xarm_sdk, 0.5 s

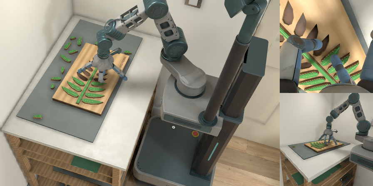R 501 58 70, 3 3 -100, -18 98 2, 31, tips 0 -25 158, 118 0 143, 0 25 158, -118 0 144. Base. Camera 91 1109 1491, 11 -58 -81, -95 -29 8
arm.set_servo_cartesian([501.1, 57.9, 69.6, 178.7, 2.0, -169.6])
arm.set_gripper_position(163)
arm.move_thumb(0.0, -24.8, 157.8)
arm.move_index(117.7, 0.0, 143.4)
arm.move_middle(0.0, 25.1, 158.4)
arm.move_ring(-117.5, 0.0, 143.8)
base.move(0.0, 0.0, 0.0)

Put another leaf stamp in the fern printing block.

arm.set_servo_cartesian([551.3, -61.5, 78.7, 176.7, -0.9, -212.3])
arm.set_gripper_position(149)
arm.move_thumb(0.0, -23.7, 157.4)
arm.move_index(123.1, 0.0, 138.5)
arm.move_middle(0.0, 23.8, 157.7)
arm.move_ring(-123.8, 0.0, 138.2)
